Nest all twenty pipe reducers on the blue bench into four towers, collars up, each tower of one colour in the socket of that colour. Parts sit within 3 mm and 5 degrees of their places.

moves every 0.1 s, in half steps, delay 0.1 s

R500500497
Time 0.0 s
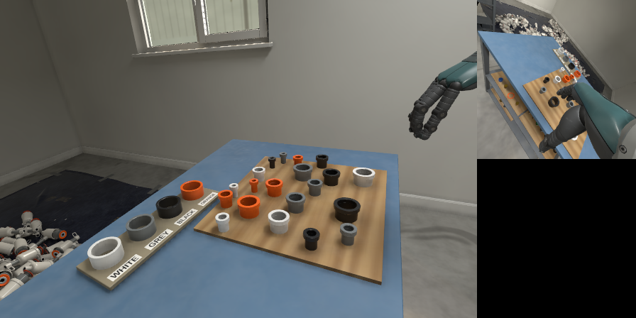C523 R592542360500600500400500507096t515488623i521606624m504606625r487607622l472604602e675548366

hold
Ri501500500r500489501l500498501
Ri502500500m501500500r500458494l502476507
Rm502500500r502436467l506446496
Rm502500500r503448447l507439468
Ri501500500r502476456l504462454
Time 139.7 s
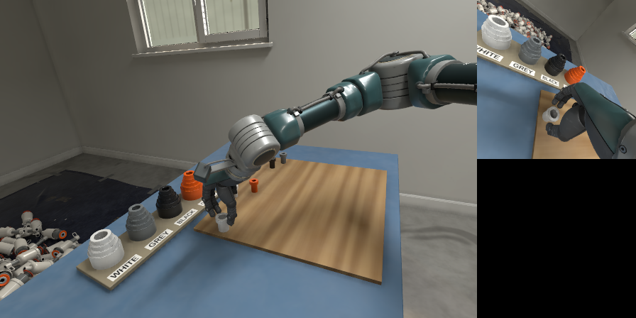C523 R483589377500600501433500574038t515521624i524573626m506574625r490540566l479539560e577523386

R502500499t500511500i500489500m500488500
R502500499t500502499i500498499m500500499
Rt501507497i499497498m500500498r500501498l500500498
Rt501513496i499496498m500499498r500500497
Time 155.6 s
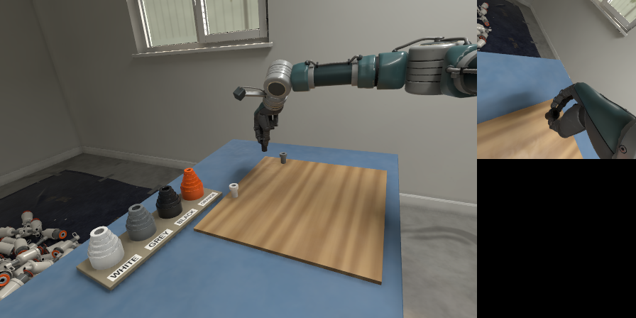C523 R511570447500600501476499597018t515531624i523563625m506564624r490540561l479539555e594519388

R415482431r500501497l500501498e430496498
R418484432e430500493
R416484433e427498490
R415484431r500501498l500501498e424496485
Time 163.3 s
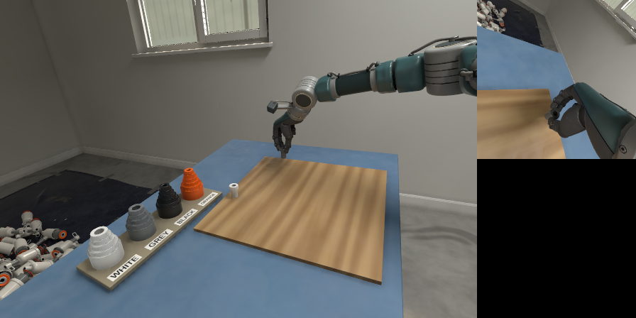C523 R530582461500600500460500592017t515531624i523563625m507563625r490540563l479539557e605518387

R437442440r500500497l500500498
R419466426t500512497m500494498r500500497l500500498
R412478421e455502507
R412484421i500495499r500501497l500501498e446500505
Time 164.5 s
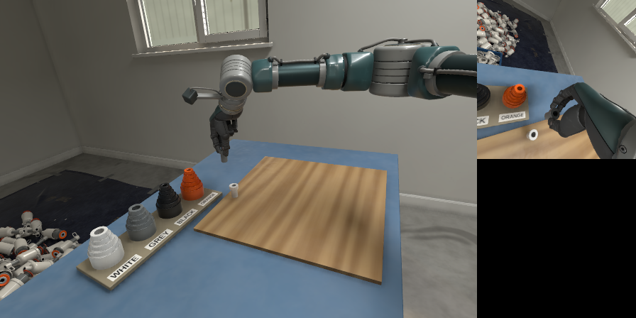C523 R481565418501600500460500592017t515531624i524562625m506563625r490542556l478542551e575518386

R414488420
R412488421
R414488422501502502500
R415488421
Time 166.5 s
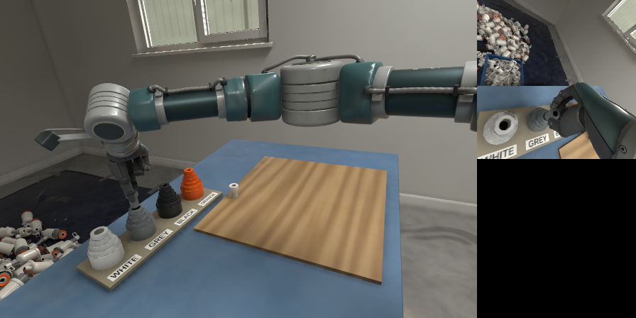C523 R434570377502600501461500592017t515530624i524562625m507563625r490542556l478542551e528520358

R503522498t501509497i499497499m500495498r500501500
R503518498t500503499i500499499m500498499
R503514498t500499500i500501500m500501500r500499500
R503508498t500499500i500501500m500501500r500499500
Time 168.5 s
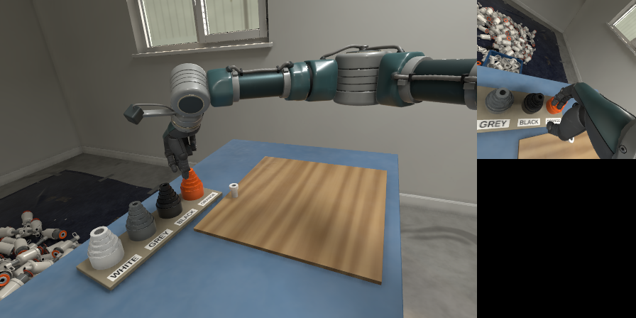C523 R462566395501600501447499585034t515523624i524571625m507571625r490540566l478539559e560519381

R600504559498484501500
R596516557497486500500
R575544543499488498500
R549568528500490500500
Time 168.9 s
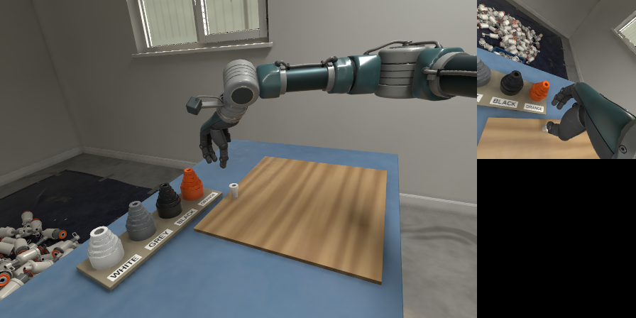C523 R482568408500600501437499578034t515523624i524571625m507571625r490540566l478539559e583519387

R524572512
R510556503
R503532498
hold
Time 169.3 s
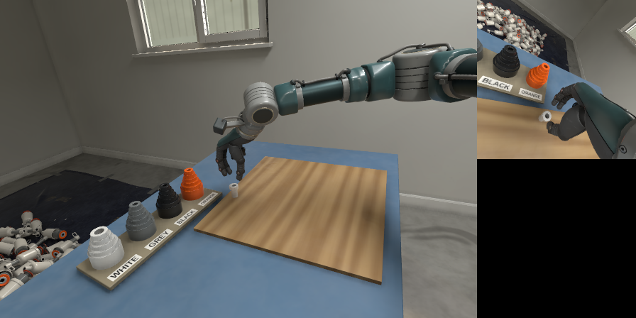C523 R489581412500600501434500575034t515523624i524571625m507571625r490540566l478539559e589521388

hold
hold
hold
R499510498
R499522498
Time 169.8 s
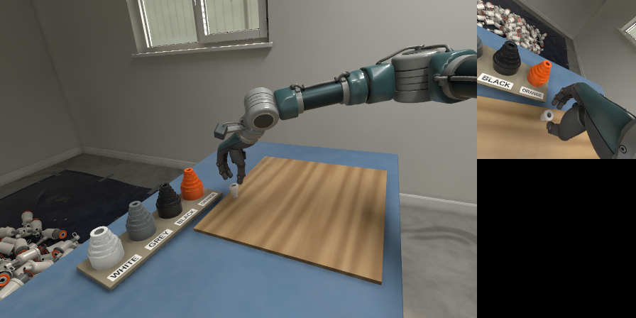C523 R489583412500600500434500575034t515523624i524571625m507571625r490540566l478539559e589521388

R499528498
R500524497t500502500i500498500m500497500e493500500
R503516498t500508500i500493500m500492500
R502506499t500503500i500497500m500498500
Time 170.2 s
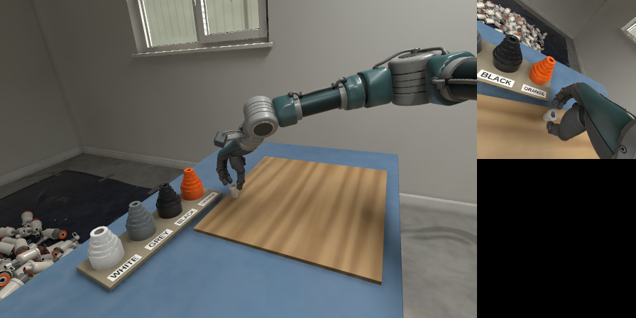C523 R488588412500600500434500575033t515523624i524571625m507571625r490540566l478539559e587522388

Rt500505499i499498500m499498499r500500499l501500499
Rt500501500i500499500m500498500r500500501l501500500
Rt500503500i500496500m500495500
Rr500500501l500500501
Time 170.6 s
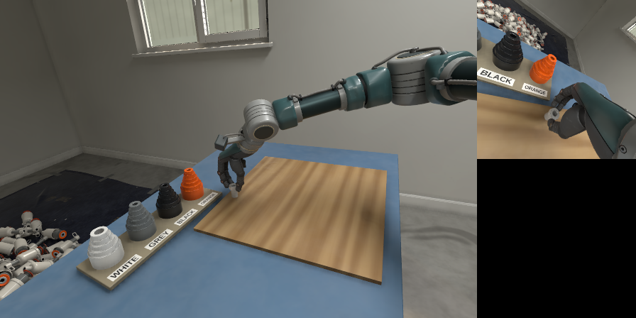C523 R488589412500600501434500575023t515528624i524567625m506566625r490540565l479539559e587522388

R503494498t500501500i500496500m500499500
R503476498i500501500m500499500
R502452496t500506499i499499500m500497499r500500499l500500499
R500422497t501510497i499497499m500495498r500500497l500500497
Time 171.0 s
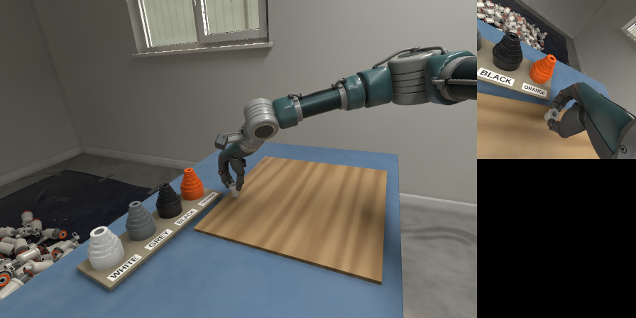C523 R489587412500600501434500575020t515528624i524563625m507564626r490540566l479539560e588522388

R498402494t501508498l501500497
R489398488t500508498i500496499m499494498r500500497
R476406475t500508498r500500497l501501498
R450434457l500500498
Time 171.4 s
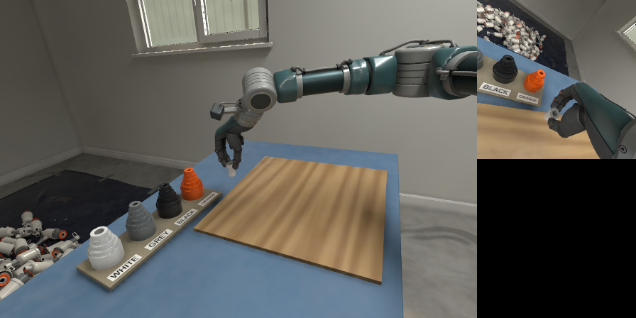C523 R488569412500600501434499575018t515530624i524563625m507563625r490540564l479539557e589519388

R428462439m500495498r500500497l500500498e427492493
R416484428r500500497l500500498e415492487
R414492427e413494481
R417498427500498500500r500501497l500501498
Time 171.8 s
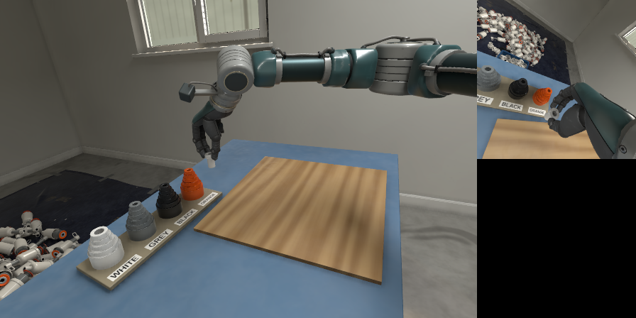C523 R474560401500600500434500575017t515530624i524563625m506563625r490540560l479540554e575517386

R416498426
R414498427
R414498427r500501498l500501498
R417498427
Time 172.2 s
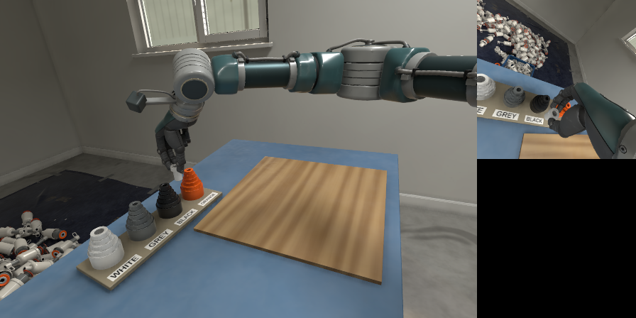C523 R456560386500600500433500574017t515530624i524563625m506563625r490541558l479541552e557517380

R417498427e413496445
R416500428r499502499e413496435
R416502428e413498428
R420512430t500509498i499496499m500495498e421504422
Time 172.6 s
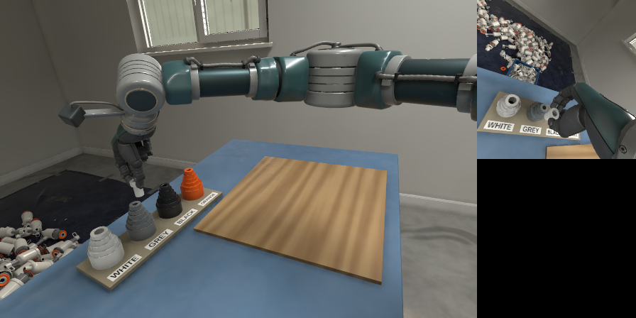C523 R439560371500600500433500575017t515530624i524563625m506563625r490542556l478542551e538516368

R427520437t500510498m500494498e430508420
R452534456t500512497i499495499
R476538475
R495526494501500502500m500493497
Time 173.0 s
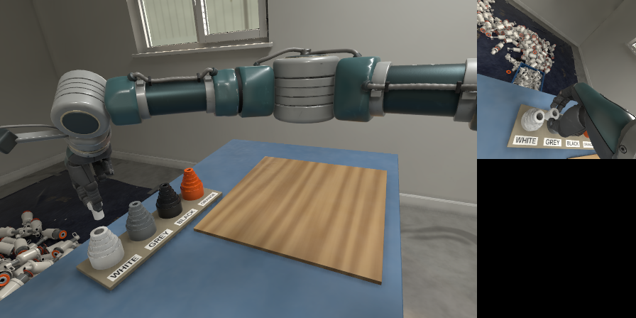C523 R424565358501600500433500574017t515531624i524563625m506563625r490543556l478542551e524518353

Rt501507498i499497499m500495498
R503498498
hold
hold
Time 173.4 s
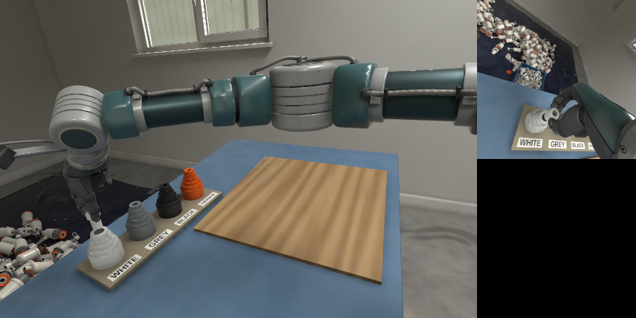C523 R423568358500600500433500574017t515530624i523563625m506563625r490543556l478542551e523520352

hold
R503504498501500502500
R503510498502500503500
R503514498
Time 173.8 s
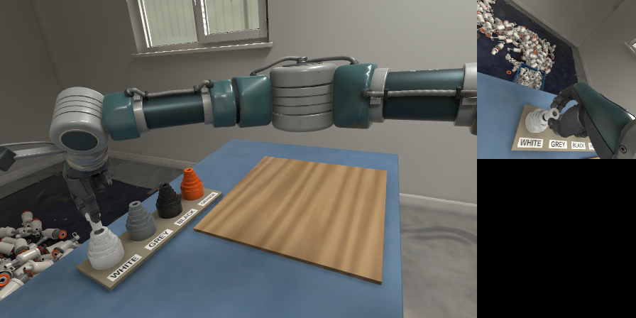C523 R423569358499600501433498574017t515530624i523563625m506563625r490543556l478542551e524520353

R503516498
R503520498
R503524498t500506499m500497499
R502522499t500502500i500499500m500499500
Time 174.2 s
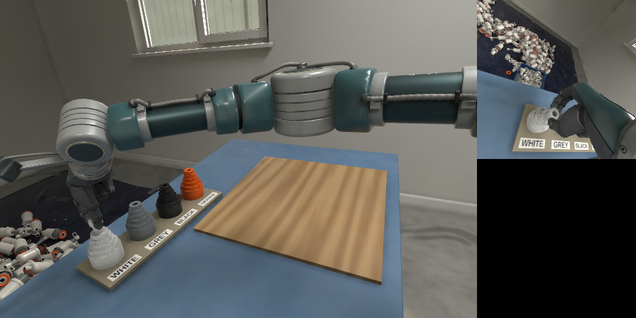C523 R423573358499600501433498574017t515530624i523563625m506563625r490543556l478542551e524522353

R500516497t500499500i500501500m500501500
R502510496t500499500i500502500m500501500
Rt500498500i500502500m500502500
R503500498t500498500i500503500m500503500
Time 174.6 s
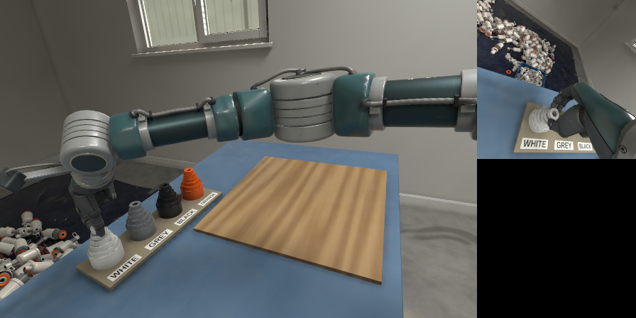C523 R423576358499600501433498574021t515528625i524564625m506564625r490543556l478542551e524524352

Rt500495500i500505500m500507500r500499501l500499501
Ri500505500m500507500r500499502
Rm500504500r500498506l500499504
Rr500499504
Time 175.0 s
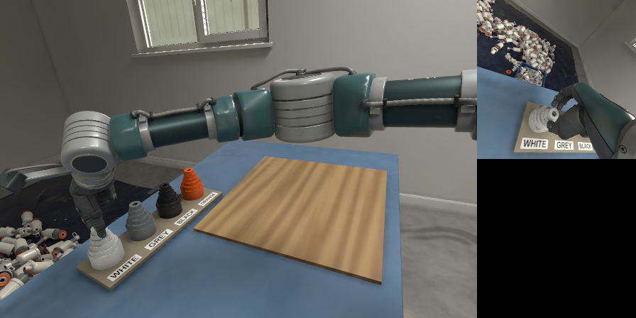C523 R423576358499600501433498574031t515524625i524569625m506571625r490542557l478541552e524524352

R503494498r500498507l501499506
R503476498r500499505
R505452496l501499504
R517426492r500500502e508464514
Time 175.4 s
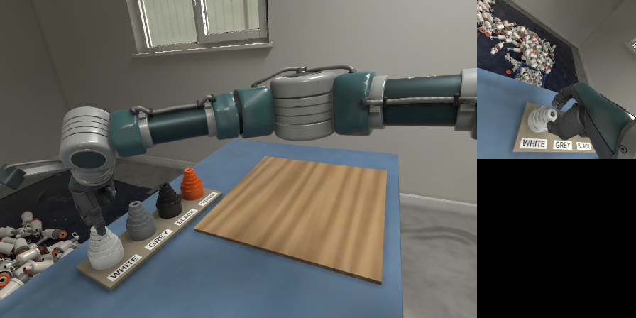C523 R423574358499600501433498574032t515523624i524570625m506571626r490540565l478539558e524523353

R535414486t500497500i500503500m500502500e520458530
R561420478t500492500i500508500m500508500e537462545
R583440470t500487500i500513500m500513500
R596458467t500484500i500516500m500516500
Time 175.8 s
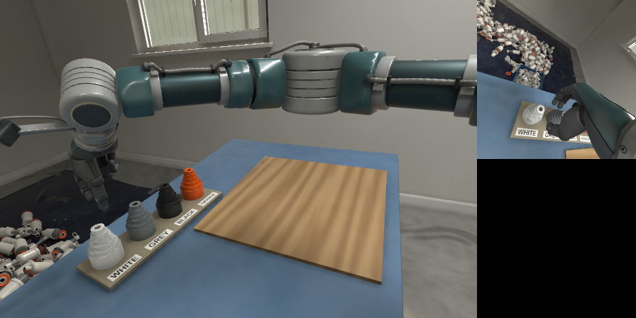C523 R432558355498600502433497574042t515519625i524575625m506576626r490540566l479539559e529515359

R596470467
R579480472
R556486478
R529492485
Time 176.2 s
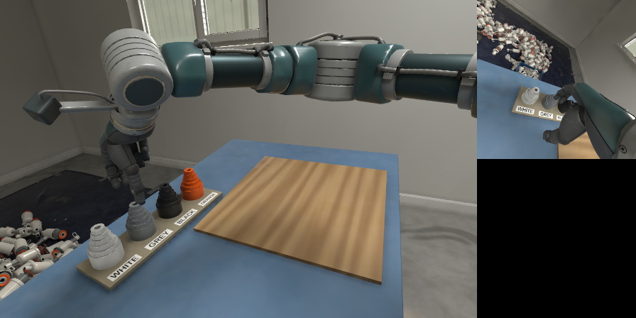C523 R449552350498600502433497574069t515505625i524589625m506589626r490540566l479539559e540514370

hold
R503498498
hold
hold
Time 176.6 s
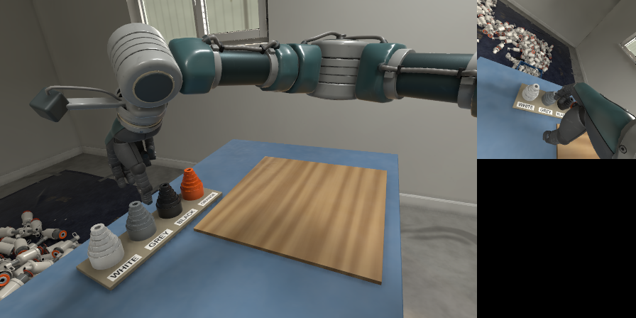C523 R452551349499600501433498574070t515504624i524589625m506589626r490540566l479539559e542513371

hold
hold
hold
hold
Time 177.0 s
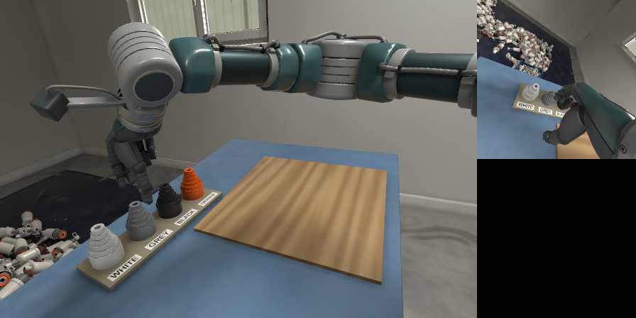C523 R452551349499600501433498574070t515504624i524589625m506589626r490540566l479539559e542513371

hold
hold
hold
hold
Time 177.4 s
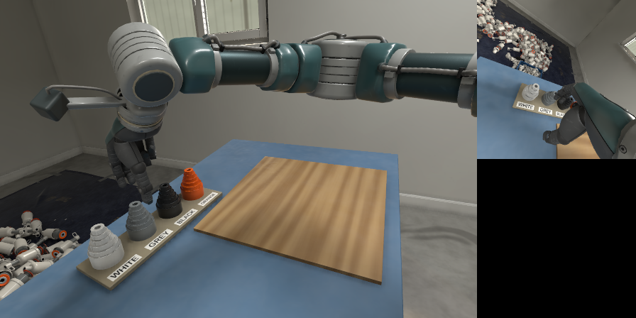C523 R452551349499600501433498574070t515504624i524589625m506589626r490540566l479539559e542513371

done
